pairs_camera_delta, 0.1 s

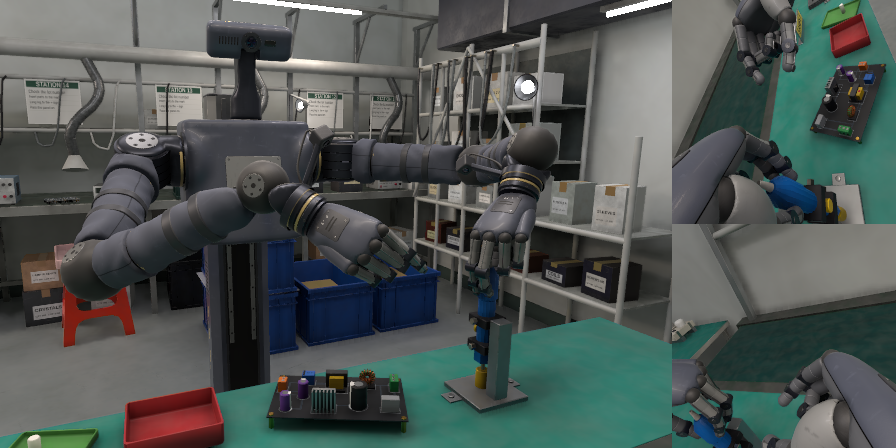R 98 51 636, 76 50 42, 39 16 -90, 18, tips 15 24 125, 15 70 125, 6 44 74, -10 40 66, -22 39 59. L 226 89 703, 0 98 18, 64 -14 75, 22, tips 14 -28 124, 24 -65 125, 7 -65 125, -10 -40 64, -21 -39 58. Base. Camera 381, 0 -98 -18

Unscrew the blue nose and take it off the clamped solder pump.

R: position x=+0 y=+0 z=+0 grip=+1 thumb thumb_x=+0 thumb_y=-1 thumb_z=+0 index index_x=+0 index_y=+1 index_z=+0 middle middle_x=+0 middle_y=+0 middle_z=+1 ring ring_x=+0 ring_y=+0 ring_z=+0 little little_x=+0 little_y=+0 little_z=+0 | L: position x=+0 y=-1 z=-1 rotation rx=-0.4 ry=-21.8 rz=-3.8 grip=-16 thumb thumb_x=+2 thumb_y=-15 thumb_z=-5 index index_x=-1 index_y=+10 index_z=-3 middle middle_x=+0 middle_y=+9 middle_z=-4 ring ring_x=+0 ring_y=+0 ring_z=-3 little little_x=+1 little_y=+0 little_z=-2
